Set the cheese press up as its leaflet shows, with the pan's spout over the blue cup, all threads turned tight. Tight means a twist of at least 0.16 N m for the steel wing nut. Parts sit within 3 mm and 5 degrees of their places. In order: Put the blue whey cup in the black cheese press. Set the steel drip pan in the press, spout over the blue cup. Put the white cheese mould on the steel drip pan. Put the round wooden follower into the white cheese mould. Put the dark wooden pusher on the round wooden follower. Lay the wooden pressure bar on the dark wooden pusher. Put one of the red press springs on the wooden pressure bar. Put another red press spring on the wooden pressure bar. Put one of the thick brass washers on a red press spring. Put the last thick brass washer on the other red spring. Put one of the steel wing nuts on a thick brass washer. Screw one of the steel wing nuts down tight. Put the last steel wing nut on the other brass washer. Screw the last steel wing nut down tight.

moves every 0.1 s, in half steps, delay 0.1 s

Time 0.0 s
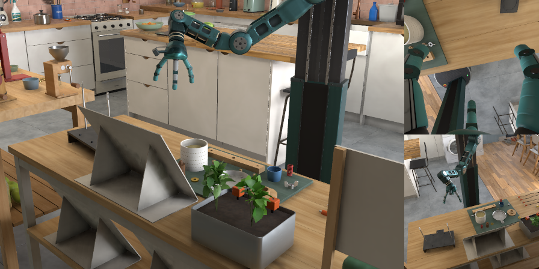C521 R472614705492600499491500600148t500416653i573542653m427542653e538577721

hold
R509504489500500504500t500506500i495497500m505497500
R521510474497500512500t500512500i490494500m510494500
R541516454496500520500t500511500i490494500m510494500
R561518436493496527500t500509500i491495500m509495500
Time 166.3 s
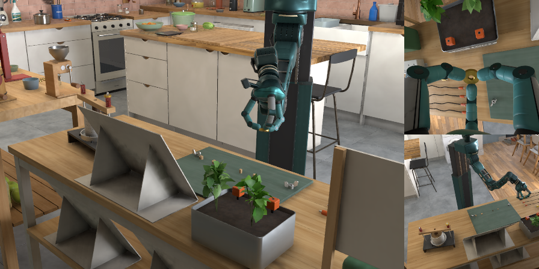C521 R543611562488589456486543589022t500480635i516509635m484509635e562617645

R498460502
hold
hold
hold
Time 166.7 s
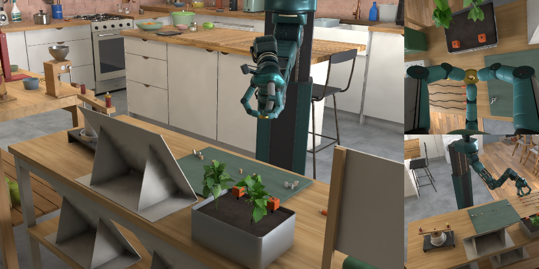C521 R543606562488588455485544589022t500480635i516509635m484509635e561614644

hold
Rt500503499i496496497m504496497 B499500498
Ri496496497m504496497 B497500493
R500498500i496496497m504496497 B493500484
Ri496496497m504496497 B489500476
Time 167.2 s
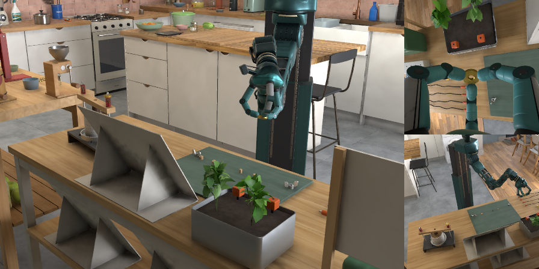C521 R541606564487588455487543589022t500480636i516509635m484509635e559614646

R498496504i496496497m504496497 B484500469
R497498506i496496497m504496497 B480501462
R498498504i496496497m504496497 B477501455
Ri496496497m504496497 B474501449
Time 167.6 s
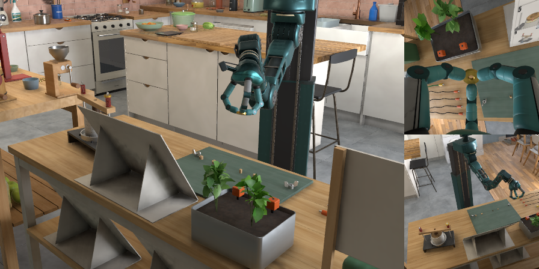C521 R522606578482588457498543590022t500480636i516509635m484509635e550614658

Ri496496497m504496497 B471501443
R500498502i496496497m504496497 B469501437
Ri496496497m504496497 B467502431
Ri496496497m504496497 B465502426
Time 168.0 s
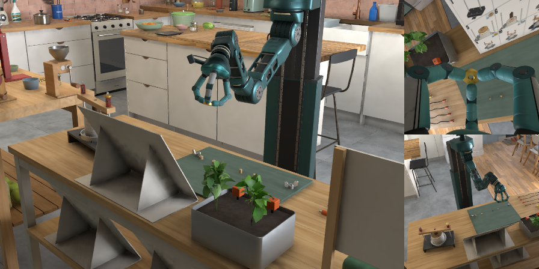C521 R498606605474588461514544589022t500480636i516509635m484509635e539614680

Rt500503498i496496497m504496497 B463502423
Ri496496497m504496497 B462502421
R502500502500502502500i496496497m504496497 B462502419
Ri496496497m504496497 B463502418
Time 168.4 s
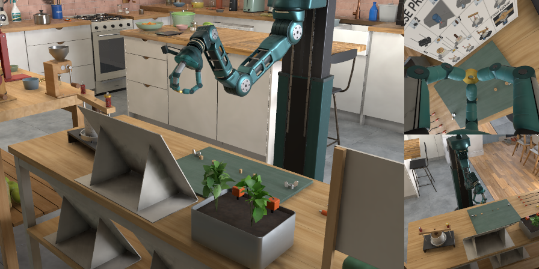C521 R475606645466588468535544583022t500480636i516509635m484509635e533614708

Ri496496497m504496497 B463502418
R500500498i496495497m504496497 B464502420
Ri496495497m504495497 B465502423
Ri496495497m504495497 B467502426
